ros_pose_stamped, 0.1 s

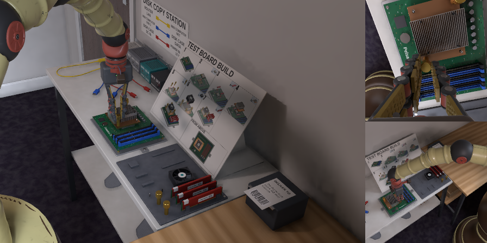R 584 503 77, -1 0 -100, 96 -28 -1, 16. Camera 43 -562 830, 51 67 -55, 81 -58 4
pose: {position: {x: 0.5836, y: 0.5025, z: 0.0772}, orientation: {x: -0.799, y: -0.602, z: 0.004, w: 0.001}}
gripper: {position: 0.0156}

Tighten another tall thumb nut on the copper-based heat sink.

pose: {position: {x: 0.5844, y: 0.5036, z: 0.0782}, orientation: {x: -0.934, y: -0.359, z: 0.000, w: 0.002}}
gripper: {position: 0.0000}
